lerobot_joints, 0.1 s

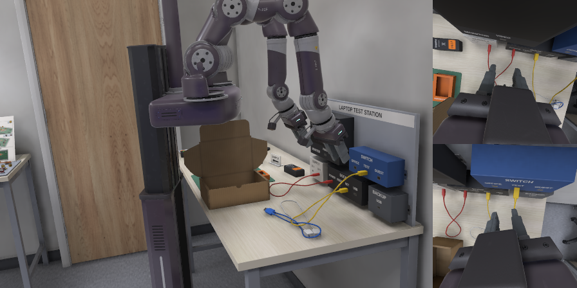R joints -8 34 45 95 -33 -24 6, 460 -83 199, 40 28 -87, 58 -82 0, 30. L joints -25 18 63 100 44 -28 0, 375 125 204, 43 17 -89, 34 -94 -1, 39. Torso joints 908. Base. Camera 219 -1294 540, -12 97 -22, 99 11 -7
{"right_j1.pos": -7.9, "right_j2.pos": 33.9, "right_j3.pos": 44.8, "right_j4.pos": 95.4, "right_j5.pos": -33.2, "right_j6.pos": -24.2, "right_j7.pos": 6.3, "right_grip.pos": 32, "left_j1.pos": -24.8, "left_j2.pos": 18.1, "left_j3.pos": 62.7, "left_j4.pos": 100.4, "left_j5.pos": 44.4, "left_j6.pos": -28.3, "left_j7.pos": 0.4, "left_grip.pos": 42, "t1.pos": 908.2, "forward.pos": 0.0, "left.pos": 0.0, "turn_left.pos": 0.0}

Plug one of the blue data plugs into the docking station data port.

{"right_j1.pos": -5.1, "right_j2.pos": 35.0, "right_j3.pos": 45.7, "right_j4.pos": 98.2, "right_j5.pos": -46.0, "right_j6.pos": -29.5, "right_j7.pos": 2.0, "right_grip.pos": 35, "left_j1.pos": -24.9, "left_j2.pos": 18.1, "left_j3.pos": 62.6, "left_j4.pos": 100.4, "left_j5.pos": 44.5, "left_j6.pos": -28.3, "left_j7.pos": 0.3, "left_grip.pos": 42, "t1.pos": 908.2, "forward.pos": 0.0, "left.pos": 0.1, "turn_left.pos": 0.0}
